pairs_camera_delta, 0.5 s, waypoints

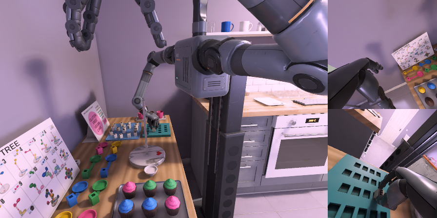R -72 134 1188, 3 95 32, 96 6 -28, 6, tips 17 30 123, 25 61 125, 6 45 63, -13 42 57. L -64 -108 261, 3 95 31, 97 -10 21, 96, tips 17 13 122, 29 -106 123, 6 -107 125, -18 -107 121. Base. Camera 549, -3 -95 -31

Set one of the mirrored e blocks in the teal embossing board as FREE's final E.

R: position x=-2 y=+10 z=+4 rotation rx=+0.0 ry=-1.4 rz=-0.5 grip=-6 thumb thumb_x=+3 thumb_y=+11 thumb_z=-3 index index_x=-1 index_y=-12 index_z=-4 middle middle_x=+0 middle_y=+0 middle_z=+0 ring ring_x=+0 ring_y=-1 ring_z=+1 | L: position x=+0 y=+0 z=+0 | base forward=+0 left=+0 turn_left=+0.0
